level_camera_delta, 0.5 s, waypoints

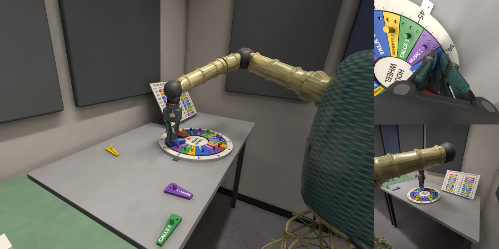R -57 363 837, 0 100 -1, -97 0 25, 10. Camera 417, 2 33 94, 100 -5 0

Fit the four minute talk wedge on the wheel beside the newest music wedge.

R499510500500498500490
